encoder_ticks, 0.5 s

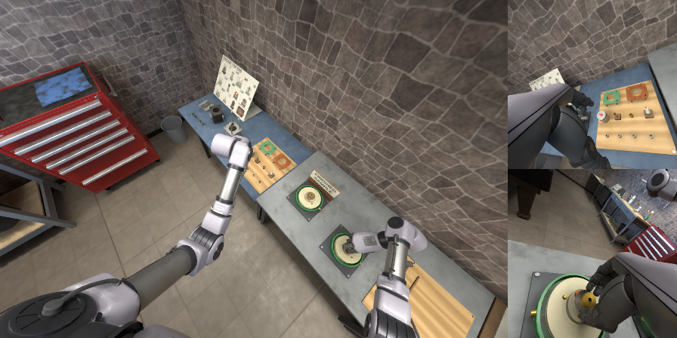R joints 22 21 66 51 -109 -118, 424 -364 76, 0 0 -100, -43 90 0, 29, tips 15 25 124, 22 69 125, 5 69 125, -11 40 66, -27 38 60. L joints 25 -7 92 -7 -79 0, 605 223 243, 0 0 -100, -100 0 0, 96, tips 15 12 123, 26 -105 124, 5 -106 125, -16 -106 122, -40 -102 103. Torso joints 790. Base. Camera 221 23 897, 45 17 -88, 36 -93 0
2294,2285,2804,2630,807,703,29,15,25,124,22,69,125,5,69,125,-11,40,66,-27,38,60,2331,1963,3090,1963,1145,2046,96,15,12,123,26,-105,124,5,-106,125,-16,-106,122,-40,-102,103,790,0,0,2048

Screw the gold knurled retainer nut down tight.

2295,2284,2799,2628,808,701,4,18,55,114,21,50,121,5,53,120,-11,40,63,-27,38,58,2331,1963,3090,1963,1144,2046,96,15,12,123,26,-105,124,5,-106,125,-16,-106,122,-40,-102,103,790,0,0,2048
